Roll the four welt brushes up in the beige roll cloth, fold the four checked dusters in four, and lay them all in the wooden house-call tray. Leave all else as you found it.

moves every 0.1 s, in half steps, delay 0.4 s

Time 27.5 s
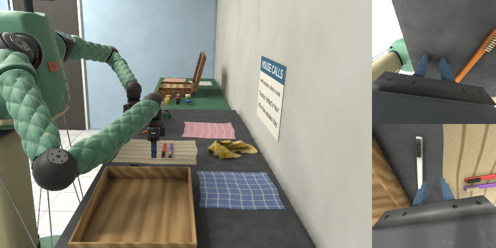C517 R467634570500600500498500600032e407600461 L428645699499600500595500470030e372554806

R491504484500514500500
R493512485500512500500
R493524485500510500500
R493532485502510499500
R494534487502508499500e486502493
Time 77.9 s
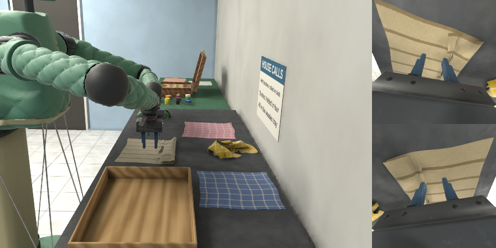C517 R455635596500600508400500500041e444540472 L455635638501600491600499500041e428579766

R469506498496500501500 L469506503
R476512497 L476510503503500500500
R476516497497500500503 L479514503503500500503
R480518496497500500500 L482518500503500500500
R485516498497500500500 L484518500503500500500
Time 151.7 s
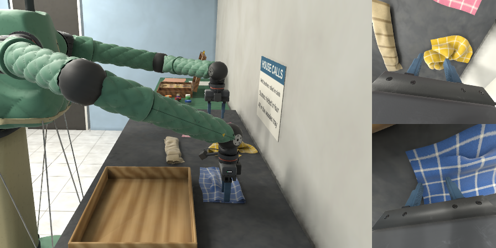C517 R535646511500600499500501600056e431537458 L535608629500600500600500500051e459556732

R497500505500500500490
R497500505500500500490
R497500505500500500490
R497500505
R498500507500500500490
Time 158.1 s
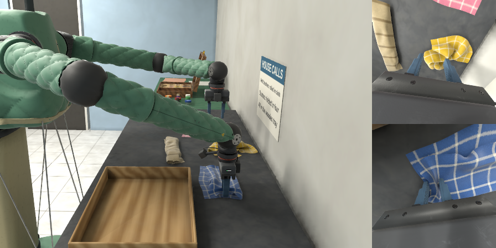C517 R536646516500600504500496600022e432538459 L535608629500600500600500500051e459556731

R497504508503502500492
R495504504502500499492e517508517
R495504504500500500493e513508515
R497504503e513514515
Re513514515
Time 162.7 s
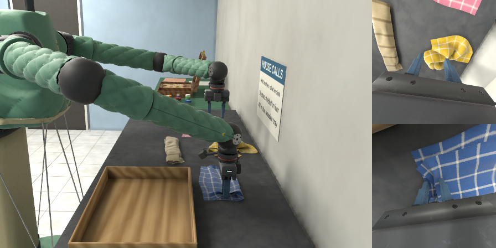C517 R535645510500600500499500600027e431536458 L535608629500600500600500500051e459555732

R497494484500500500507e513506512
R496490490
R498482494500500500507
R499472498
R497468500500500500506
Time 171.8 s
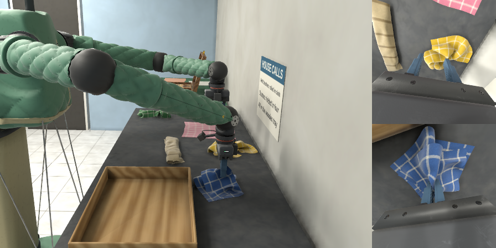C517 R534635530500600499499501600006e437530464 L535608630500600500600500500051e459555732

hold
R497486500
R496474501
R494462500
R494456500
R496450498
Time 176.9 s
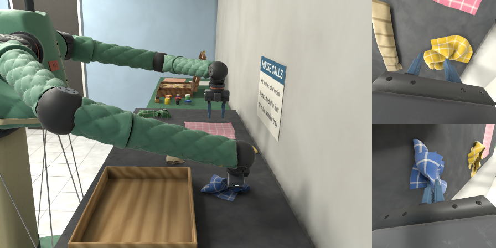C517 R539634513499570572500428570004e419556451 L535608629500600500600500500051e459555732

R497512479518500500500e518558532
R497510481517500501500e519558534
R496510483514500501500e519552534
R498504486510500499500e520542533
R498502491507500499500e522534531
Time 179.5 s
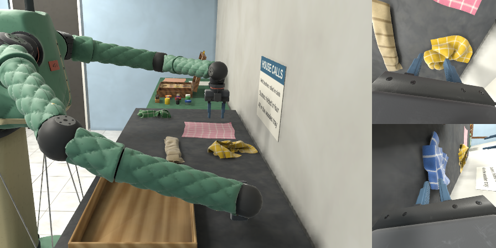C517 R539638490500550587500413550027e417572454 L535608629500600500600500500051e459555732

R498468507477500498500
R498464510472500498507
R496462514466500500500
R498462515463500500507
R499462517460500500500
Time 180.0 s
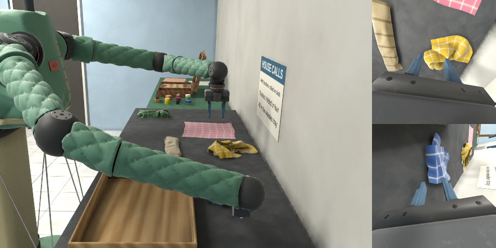C517 R539633486499559581500419559039e415564450 L535608629500600500600500500051e459555732

R498466515462500502507e521460509
R499468520463500500500e526460512
R497476521465500499507
R498482528465500499500
R498486534465500499508
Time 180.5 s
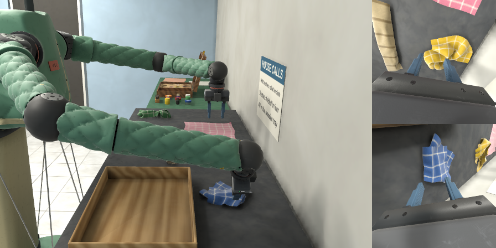C517 R539625489500581558500442581060e414552446 L535608630500600500600500500051e459555732

R497488542463498500500
R497488548462498502507
R496490551463500500500
R498490549467500499508e551482540
R497490540476500500500
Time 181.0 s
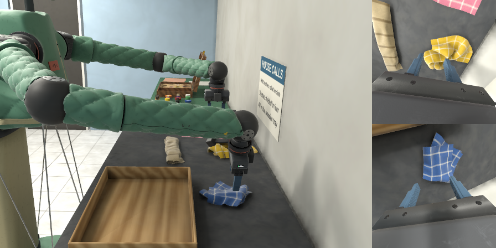C517 R539620496500595530500470595075e418544447 L535608629500600500600500500051e459555732

R498492528482500500500
R498494515
hold
hold
R497498503
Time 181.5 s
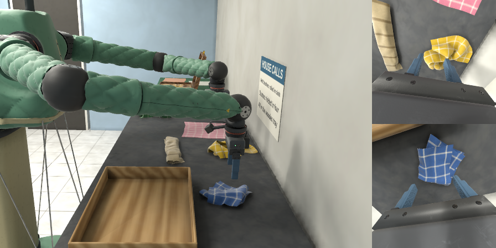C517 R539619507500600502500498600090e425538453 L535608630500600500600500500051e459555732

hold
hold
hold
R497498505
hold
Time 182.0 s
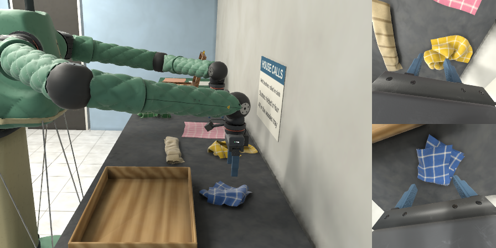C517 R539619508500600500500500600090e426538454 L535608629500600500600500500051e459555732

hold
hold
R491494521500492500496 L491500523
R483492541500484500493 L485502550
R477490562500478500500 L479506574
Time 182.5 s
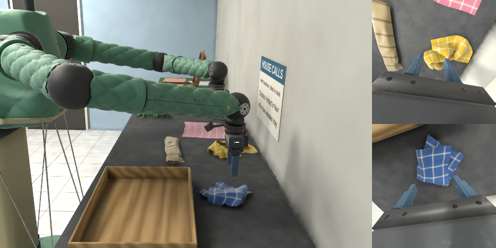C517 R539619509500600500499500600090e426538454 L535608630500600500600500500051e459555732

R473488576500474500497e527500525 L474506586
R471490589500470500500e536500532 L471510597
R469490596500468500496e536504535 L470510603e459506565
R466490601500466500500e538508538 L468510607e454500566
R466490604500464500497e542504543 L470508606
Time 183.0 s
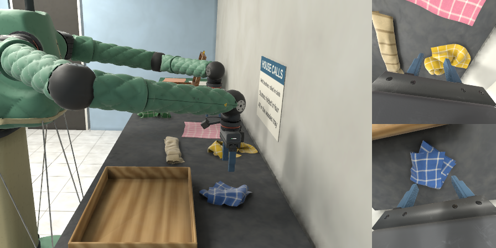C517 R535618520500600500485500599080e428538455 L531610643500600500600500500051e453556743

R467494605500464500500e543510547 L469514601
R470492608500464500497e547508552 L472514599e451504556
R471494604500468500500e547508554 L474512586
R472500602501470502500e549512556 L475516578e463514537
R477494599501472502500e547504557 L480506565
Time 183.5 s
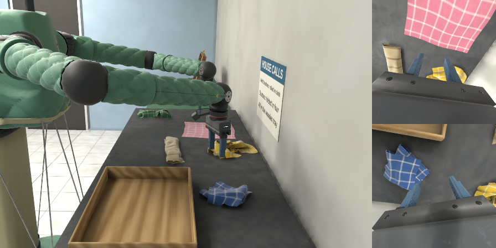C517 R527617546500600499455501589073e434537462 L524614670500600500600500500051e438555764

R475502599500472500497 L479514558
R479496601500474500500 L485506553
R476502606500474500500 L482510553
R477504608500472500500e551514580 L482510550
R477504610502472499496e551512586 L482508550
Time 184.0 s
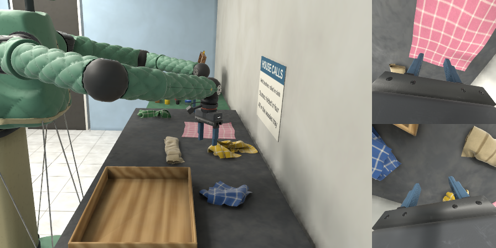C517 R521616573500600500432500574067e445538473 L518617689500600500600500500051e426556776

R476508613502474499500e548512586 L483510547
R478510615501474502500e549516596 L483510547501500502504
R479510613501474502500e544522597 L483510544
R481506612502474499497e540520598 L487506543
R478512606502476499500e536518596 L485512537500500500497
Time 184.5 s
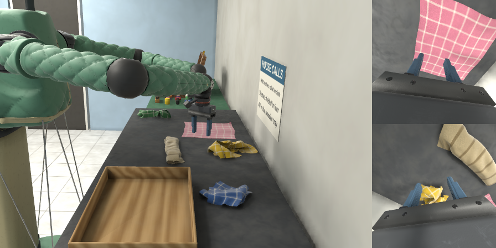C517 R515618601500600500417501555063e456539491 L514621703500600500600500501051e417555784

R479512603500476500500 L485510537
R482510601500478500500 L486510536
R483512597500480500497 L488510532
R485514593502480499500e520522596 L488510529
R484514585502480499500e515518588 L490510525
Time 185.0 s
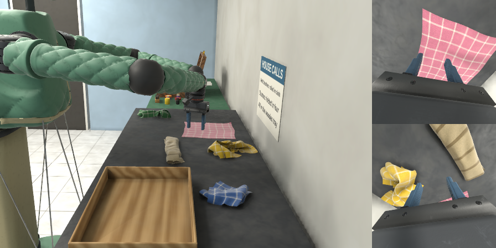C517 R511622631500600500406500535060e466542515 L511624714499600500600501500052e409555789

R485514577502482499500e513516585 L491512521
R487514567500486500497 L492512518502500499505
R489514557500488500500 L492512515
R492514549502488499500 L495512512
R494514539502490499500 L497514508500500500497
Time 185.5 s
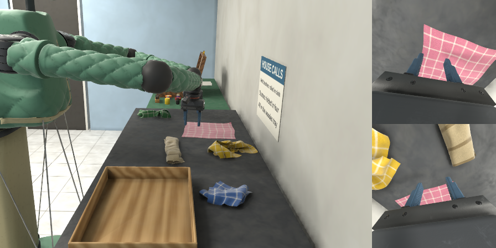C517 R507626655500600500402500518057e470545536 L509628722499600500600501500052e404555792

R493516535502492499500 L495514504
R493522532500492500500 L495518504
R495526531500492500500 L495520504
R495526528500492500500 L495520504
R495526525502494499500 L497520503
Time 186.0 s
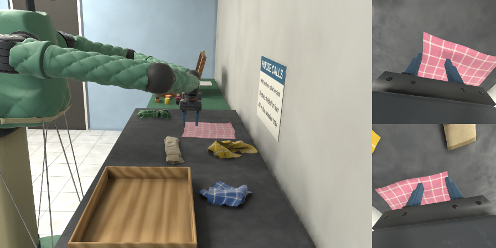C517 R506631668500600500400500508054e471549548 L508633726500600501600500500054e402556793

R494524521502494499500e497520540 L497518503e515506490
R495522515 L497514503e513506491
R495516512500496500500 L498508501
R495512507 L497508500
R498504501
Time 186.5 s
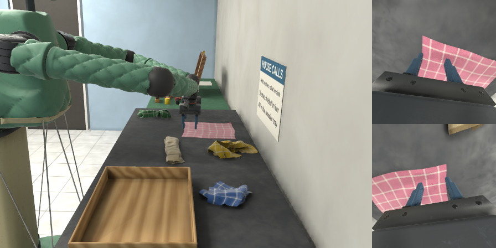C517 R505638675500600500400500501054e471554556 L507639727500600501600500500054e402557793

hold
hold
hold
hold
hold
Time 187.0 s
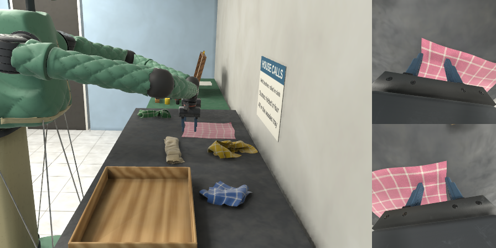C517 R505641677500600500400500500054e470555559 L507641728500600501600500500054e402558793

R499496496 L499496496
R499496493
hold
L497496497
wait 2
R497502503 L498502494
R498506507 L498508491
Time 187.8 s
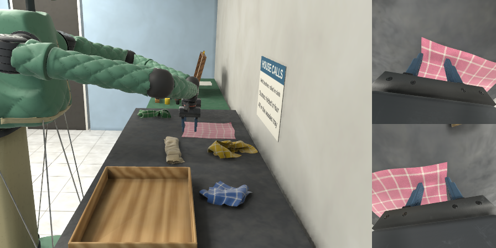C517 R505641677500600500400500500054e470555558 L507641727500600501600500500054e402558793

R498512510502500499500 L499512490
R499512508 L499514493499500498500
R498512504 L498512494
R497508500 L497510497
R496508498 L497506497
R497506497 L497504497
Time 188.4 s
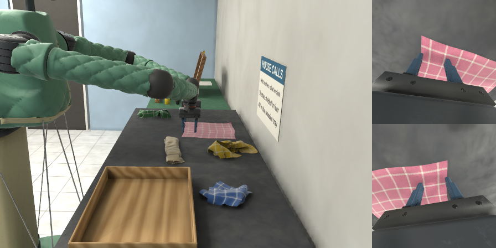C517 R505644678500600500400500500054e470557560 L508643726500600500600500500054e403559792

R499502498
hold
hold
R499502498500500500494 L499502498500500500494
R502502499500500500490 L502502499500500500490
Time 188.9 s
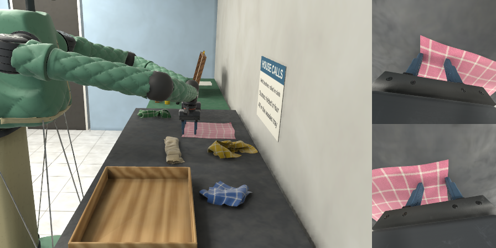C517 R505646679500600500400500500054e470558560 L507646725500600500600500500054e403560792

hold
R503502497500500500490 L502502499500500500493
R502502499500500500492 L502502499
R502502499502500499490 L504502499500500500495
R502502499
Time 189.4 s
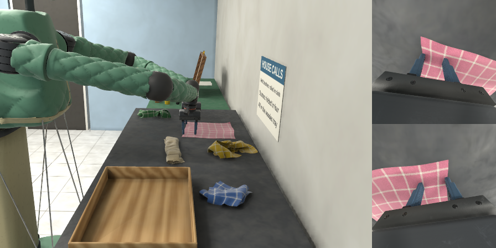C517 R505646679500600500400500500045e470558561 L508646725500600500600500500044e404560791

R502502496500500500493 L502502499500500500494
R500502497 L502502499
R502502499499500498494 L503502497500500500495
R503502497
R503502497500500500495 L503502497502500499494
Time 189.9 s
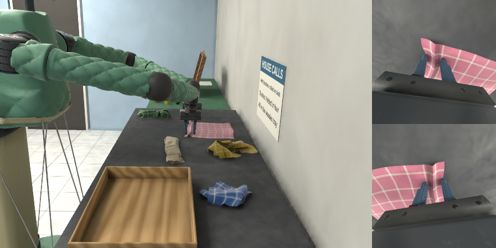C517 R506646679500600501400500500027e470559561 L509646726500600500600500500026e404560791

hold
R502502496500500500494 L502502499500500500495
R502502496 L502502499
R503502497502500499497 L503502497500500500496
R503502497
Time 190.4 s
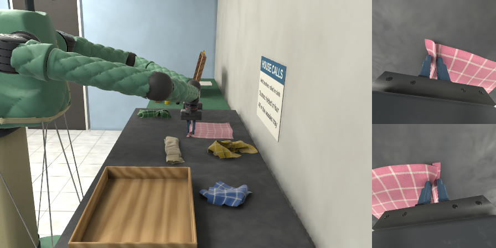C517 R507646679500600500400500500016e470559562 L510646725500600500600500500015e405561790

R502502496 L502502499
R503502497 L502502499
R503502497 L502502499
L502502499
hold
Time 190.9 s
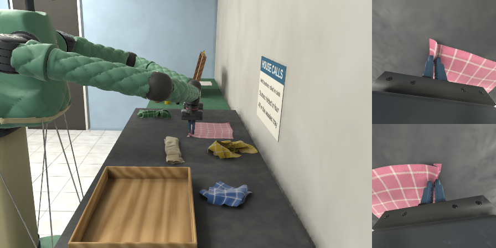C517 R508646679500600501400500499007e470559561 L511646725500600500600500500006e406561790

hold
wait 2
R497490497 L497492500
R496478495e502490511 L494478500
R493464495499500498495 L494462500499500498495
R490452495 L490452498
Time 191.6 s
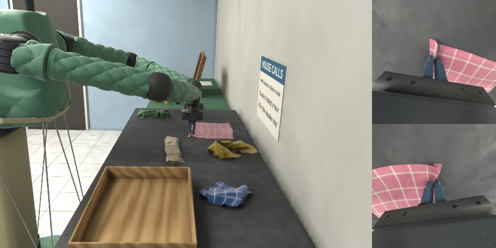C517 R508646679500600501400500500007e470559562 L511646725500600500600500500006e406561790

R486444496500500500500 L486444499
R486440496 L483440499
R486440496 L484440500e504480502
R488438495 L486440499
R486440496e503474503 L485438498
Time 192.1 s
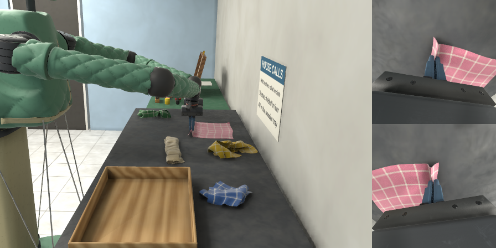C517 R507637678500600500400500500002e471553559 L510637726500600499600500500002e403558792

R485442498e502474506 L480440499
R480440499e502476509 L477440501
R475440498e501478504 L473438500
R470438497 L467436499
R465436496 L462436499
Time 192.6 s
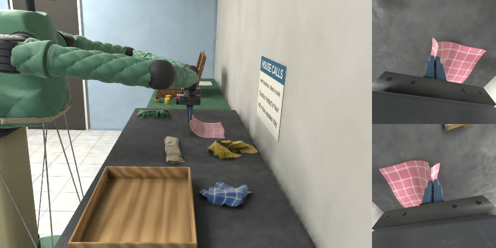C517 R504622678500600500400500500002e472544556 L506622726500600499600500500002e400552795

R462434496 L458434497
R462434496 L456434498
R462440496e501474507 L457438500501500502500
R460442497e501474507 L457444500
R466450498e499478508 L463450497e496496501
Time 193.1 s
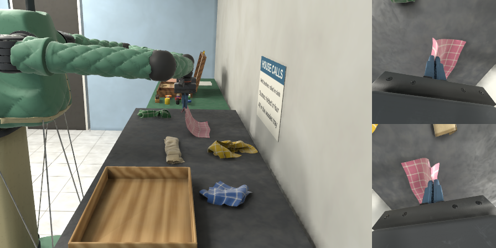C517 R496606678501600500400501500002e472536554 L497606726500600499600500500002e393546799

R470460497 L467456499e493488504
R473464497 L473464500e493486504
R476468497 L476466500e494490502
R478474496 L477474498
R479474497 L480474499
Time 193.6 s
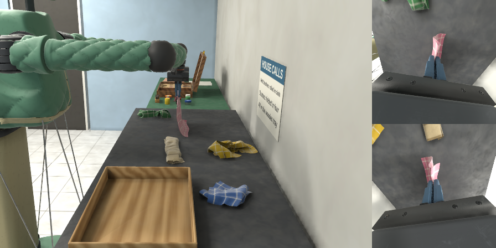C517 R488593678500600500400500500002e472528552 L487593726500600500600500500002e387542802

R480476499 L480476499
R482482497 L483480499
R486486496 L487486498
R492490497 L492490499
R497496497 L497496500
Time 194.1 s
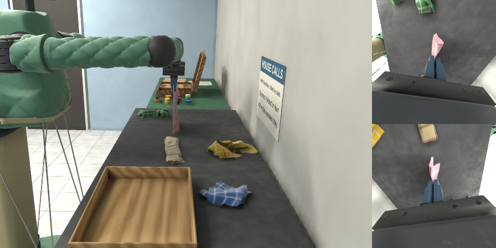C517 R482586678500600500400500500002e472525551 L482586726500600500600500500002e383539804

R500502497 L502500499
R505508496 L504506499
R507512496 L507510499
R510514496 L511514498
R511516498 L514518498
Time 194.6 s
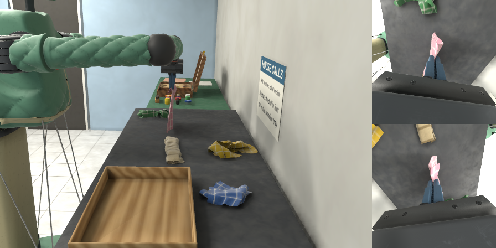C517 R481585678500600500400500500002e472524551 L481585726500600499600500500002e382538804

R514520498 L514520498
R516522497 L516522500
R520522496 L520522499
R526526496 L526524499
R534530497 L533530498
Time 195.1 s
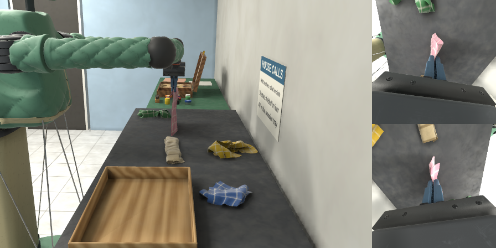C517 R484590678500600500400500500002e472527552 L484590726499600500600501500002e385540803

R540534497 L541534499
R546538498e500524521 L545538500
R546542498 L547538499
R546538498 L544538499
R544536496 L543536497
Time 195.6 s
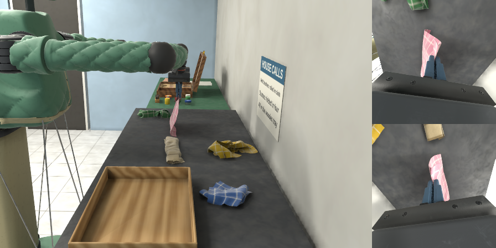C517 R492597678500600500400500500002e472532553 L492598726499600499600501500002e391543801

R541534496 L541534499
R539536496 L538534498e538518477
R540536497 L538534498e540516476
R541536499 L540534497
R540536497 L538534498
